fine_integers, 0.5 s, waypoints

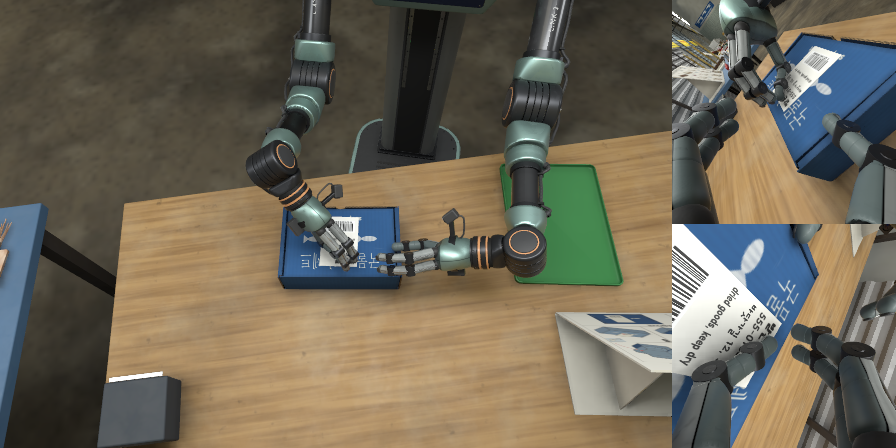R 673 -84 104, 41 62 -67, 36 56 75, 13, tips 0 -15 145, 12 15 146, -12 15 147. L 654 8 124, 5 -94 -33, -68 21 -71, 83, tips 0 47 146, 12 -53 146, -12 -53 147. Base. Camera 987 6 922, -42 -13 -90, -20 98 -5
67301,-8446,10424,7627,25609,11439,1268,0,-1512,14493,1151,1466,14623,-1152,1466,14692,65369,825,12406,8661,-21191,15334,8265,0,4679,14565,1151,-5289,14636,-1152,-5302,14654,0,0,0

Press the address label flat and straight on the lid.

65050,-12262,9655,7718,25628,11379,2583,0,-2837,14883,1151,1436,14698,-1151,1431,14689,65805,1099,11116,8602,-21481,15387,10646,0,7098,14265,1152,-5263,14611,-1151,-5275,14630,3,-3,-1
